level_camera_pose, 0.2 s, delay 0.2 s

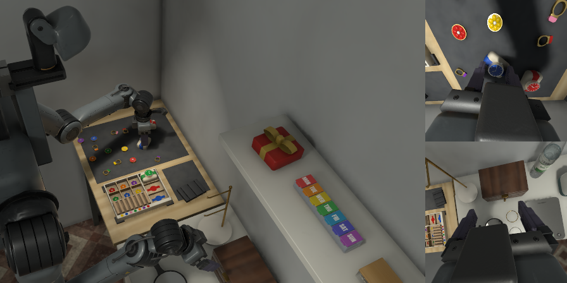R 88 1099 600, 52 81 27, 46 0 -89, 94. L -160 1340 1246, 0 100 0, -22 0 98, 47. Base. Camera 1382, 7 73 68, 100 -10 0
R522775400552581527546500411094 L460835561500600500478500598047 B500500500

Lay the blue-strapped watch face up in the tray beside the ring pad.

L460835561500600500478500598025
